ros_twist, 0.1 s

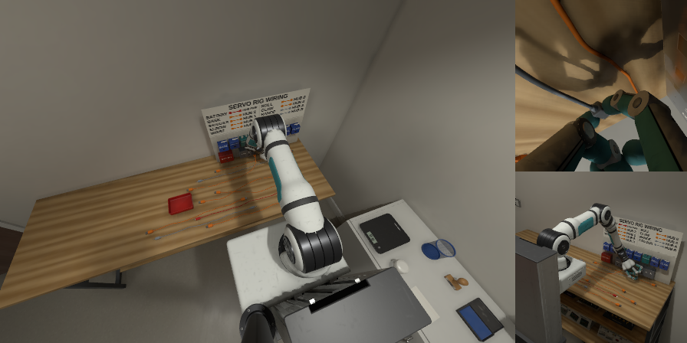R 670 -191 38, 2 -65 -76, 2 -76 65, 38, tips 0 28 100, 13 -3 146, 16 22 108, -15 20 107, -10 -2 144. Camera 13 163 949, 53 -19 -83, -33 -95 0

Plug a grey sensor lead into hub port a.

twist: {linear: {x: -0.001, y: -0.022, z: 0.095}, angular: {x: 0.03, y: -0.02, z: 0.58}}
gripper: {position: 0.038}
thumb: {thumb_x: 0.000, thumb_y: 0.000, thumb_z: 0.000}
index: {index_x: 0.000, index_y: 0.000, index_z: 0.000}
middle: {middle_x: 0.000, middle_y: 0.000, middle_z: 0.000}
ring: {ring_x: 0.000, ring_y: 0.000, ring_z: 0.000}
little: {little_x: 0.000, little_y: 0.000, little_z: 0.000}
